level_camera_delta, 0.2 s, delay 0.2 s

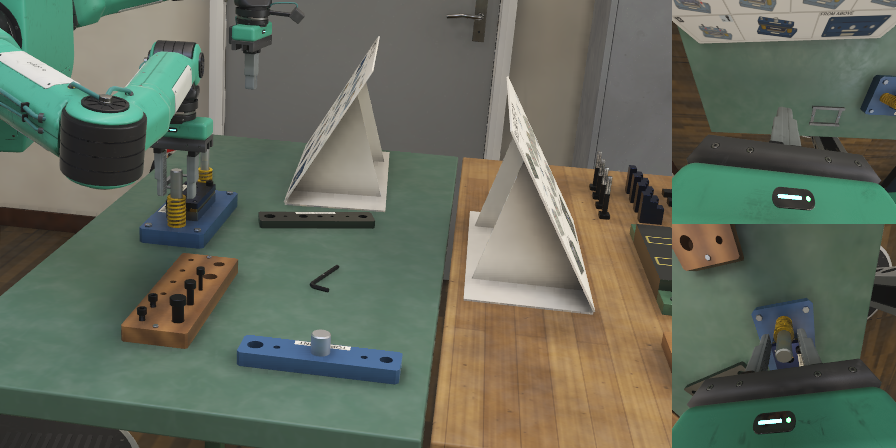R -238 494 1516, 0 100 0, -99 0 15, 39. L -153 400 1954, 0 100 0, -27 0 -96, 0. Base. Camera 582, 2 34 94, 100 -5 0

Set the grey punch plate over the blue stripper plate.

R508441504500505500500 L500500500 B500500500
